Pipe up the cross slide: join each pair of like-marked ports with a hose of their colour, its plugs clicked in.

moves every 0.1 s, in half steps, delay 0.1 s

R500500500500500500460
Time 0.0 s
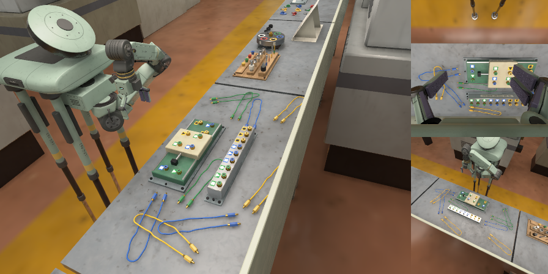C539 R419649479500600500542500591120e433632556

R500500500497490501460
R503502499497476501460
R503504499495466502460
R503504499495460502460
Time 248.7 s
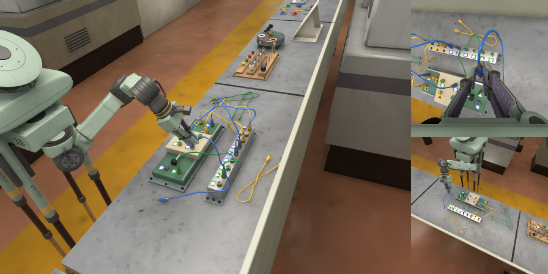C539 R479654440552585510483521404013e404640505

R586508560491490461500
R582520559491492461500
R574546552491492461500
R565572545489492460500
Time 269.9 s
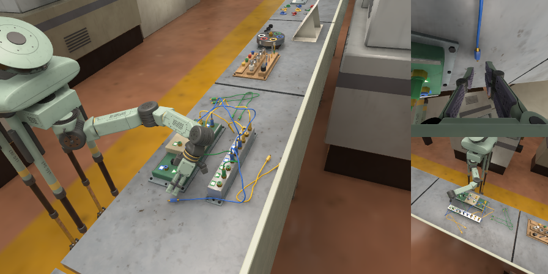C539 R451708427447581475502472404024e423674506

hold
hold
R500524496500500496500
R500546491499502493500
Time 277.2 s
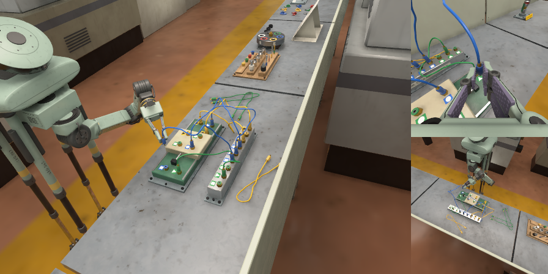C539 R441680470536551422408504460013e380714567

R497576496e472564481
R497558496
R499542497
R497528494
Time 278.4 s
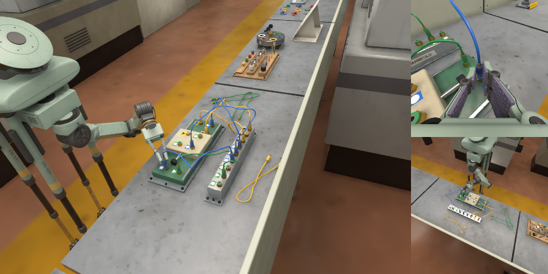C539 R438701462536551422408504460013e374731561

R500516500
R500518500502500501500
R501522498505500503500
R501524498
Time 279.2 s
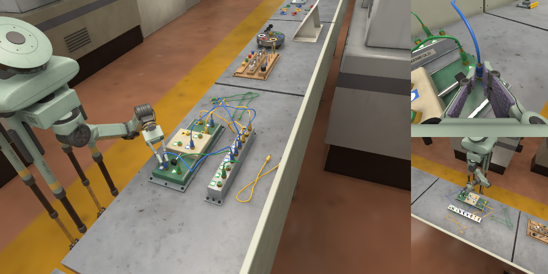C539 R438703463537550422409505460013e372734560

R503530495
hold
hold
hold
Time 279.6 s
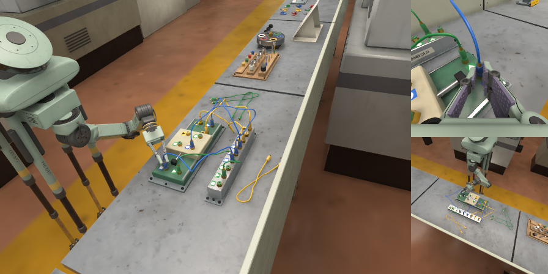C539 R438704463537552422408505460013e372734560

R501514498504500502500
R500504500502500501500
R500500500502500501500
R500498500500500500511
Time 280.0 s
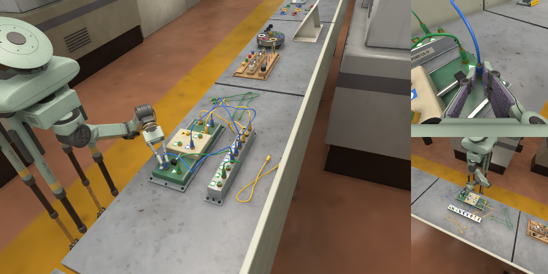C539 R438704463537552423408505460013e372734560

R500496500
hold
hold
hold
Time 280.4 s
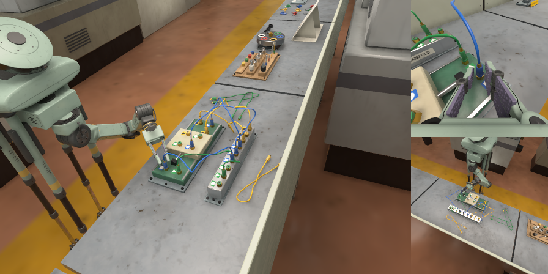C539 R438704463537551422408505460024e372734560

R498500504
R496498507
R494492515
R492484520
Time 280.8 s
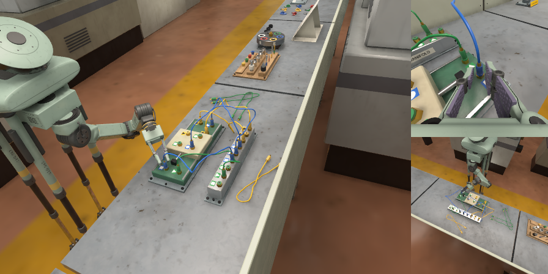C539 R437703464537551422408505460024e371733561

R486478527
R484470530
R488448528
R491424522
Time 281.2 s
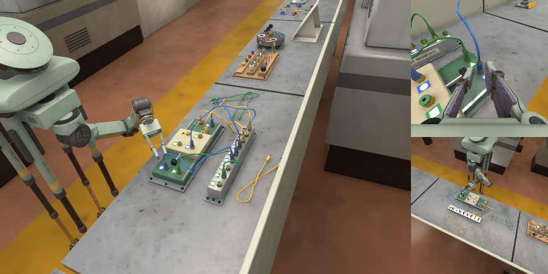C539 R434697469537551422409505460024e369731563

R491406518
R491398518
R492398520
R493404519
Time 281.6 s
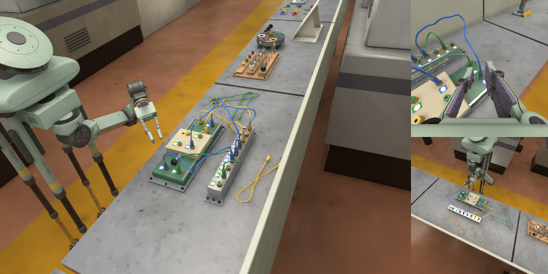C539 R432675474537552423409505460024e376712570

R492412516
R494430512
R496458507
hold
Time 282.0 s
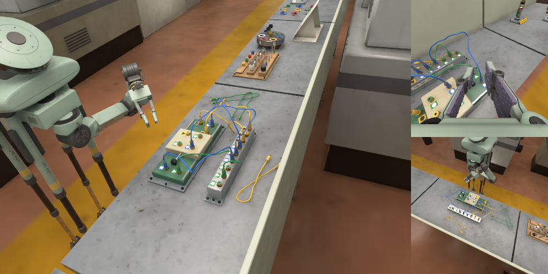C539 R431660477537552423408505460024e379700571

hold
hold
hold
hold
B503501500
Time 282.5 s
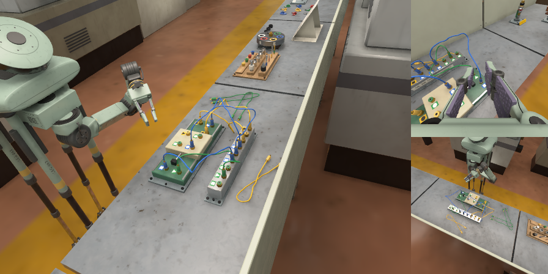C539 R431659477537551422408505460024e379699571

B512507500
B524514500
B535522500
R504502500 B544527500
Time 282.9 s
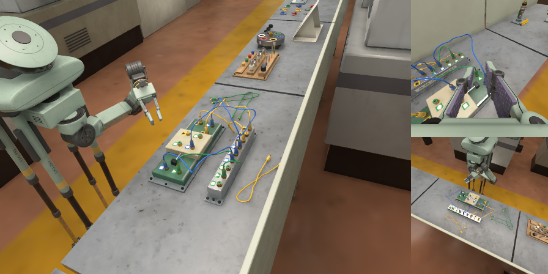C539 R441659478537551422409505460024e389699572

B550531499
B551532499
B551532500
B546528500
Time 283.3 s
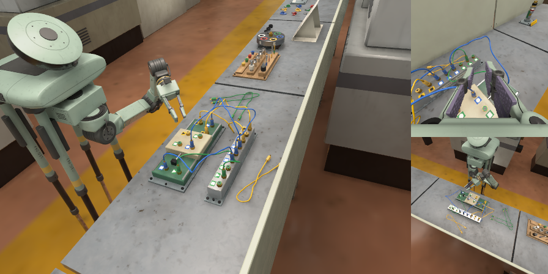C539 R466659481537551422408505460024e415699575

B537523500
B527517500
B515509500
hold
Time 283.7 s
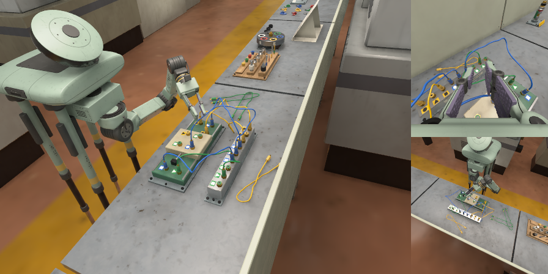C539 R482660483536551422408505460024e429699577

hold
hold
hold
hold
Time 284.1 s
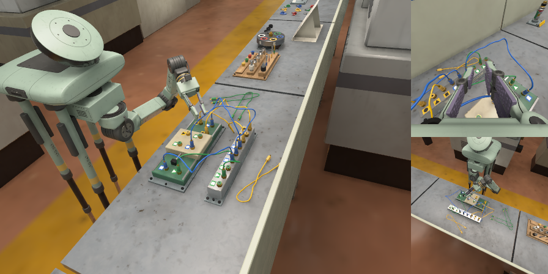C539 R481659482537551422408505460024e429699577

hold
R506478505503500499500
R517460511506502497500
R536464505518504491500
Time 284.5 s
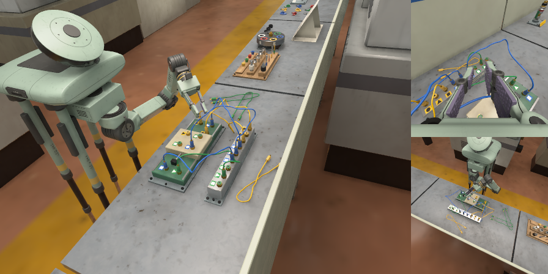C539 R483655484537553423408507461024e431695577

R552478495528506485500
R563488488533508484500
R565494484536508483500
R565496484535510484500
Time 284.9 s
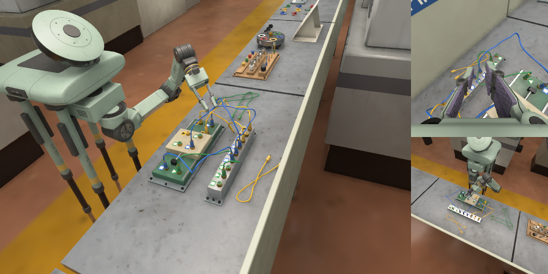C539 R495652482539565435408525470024e439680572

R565496484535510484500
R565496484535510484500
R563496483535510484500
R563500483534510486500
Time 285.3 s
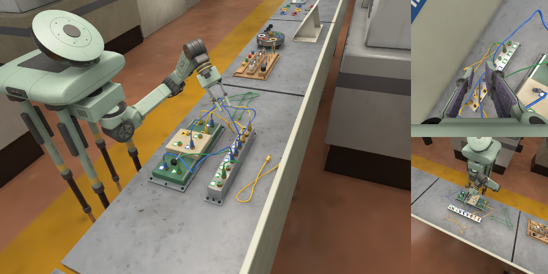C539 R507651479541575448409539484024e445670565

R565502484535512489500
R566506482537514490500
R562510480535512489500
R561516482535512489500
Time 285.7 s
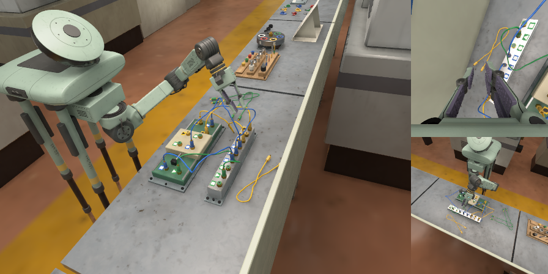C539 R521652475543583464412547505024e451658554

R560520484537514490500
R560524484538514493500
R561524482537514494500
R560522479537516494500
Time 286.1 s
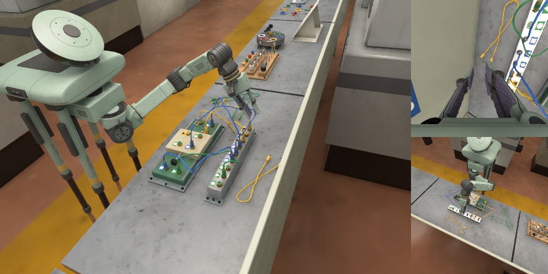C539 R534656471545588483416548527024e456651542

R559524481537516494500
R554530483536514496500
R549540483536514496500
R544550485537516499500
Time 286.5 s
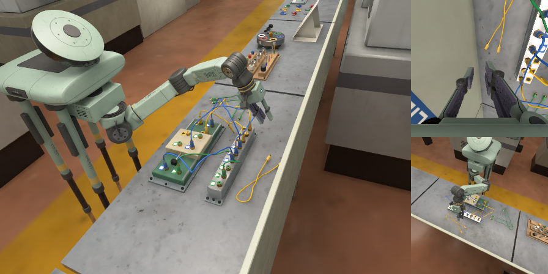C539 R546661467546589501422540548024e461647527

R536556487536516501500
R532558487536514501500
R529560488538514501500
R526562489537514503500
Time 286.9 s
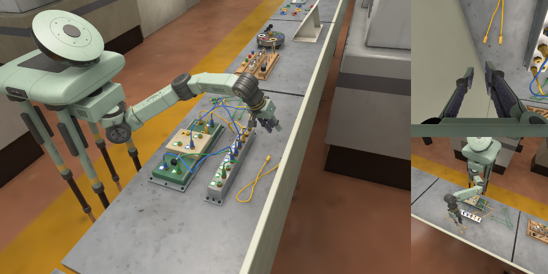C539 R554674464547586522429522567024e466649513

R523560490535514502500
R515538492521510502500
hold
hold
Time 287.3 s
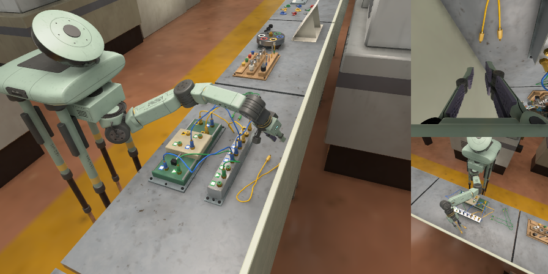C539 R558683463547582533433509574024e468651507

hold
hold
hold
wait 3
R506526497517504502500
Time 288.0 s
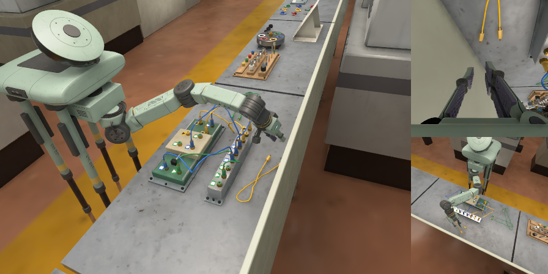C539 R557682463547582532433509574024e468652507

R517554493531510505500
R522570489537514508500
R521564490537512508500
R515562492538512509500
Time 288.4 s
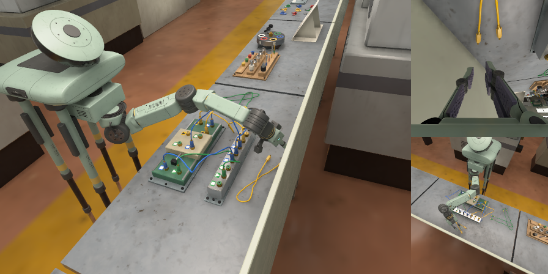C539 R560692462547577544438494578024e470656500

R513564493536510510500
R510560498525508508500
R506550501515506506500
R502526501
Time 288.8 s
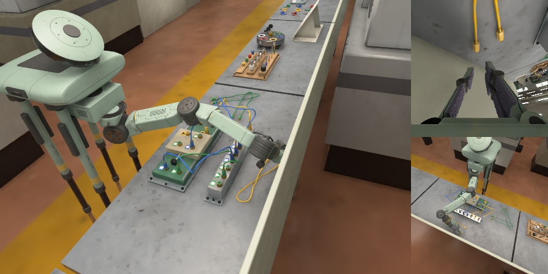C539 R563705460546568558445470578024e471663489

R498508499
hold
hold
hold
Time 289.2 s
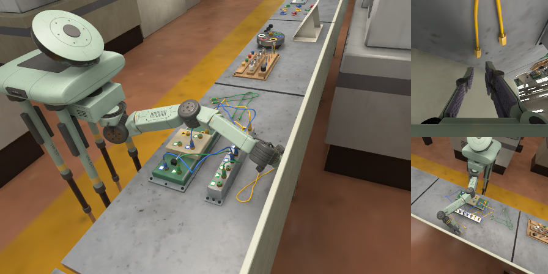C539 R563708460546566559446468578024e472665488

hold
R500524509
R497546514e510526521
R498548512499498502500e505524516
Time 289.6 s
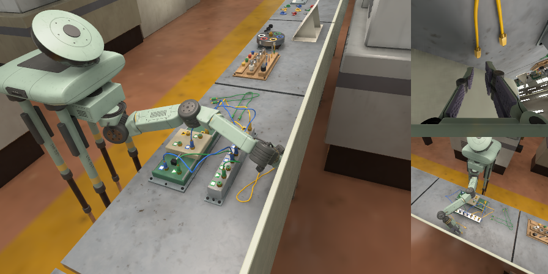C539 R563710461546566559446468578024e472666489

R497534505e503516508
R496520503500500500500
R499514502
hold
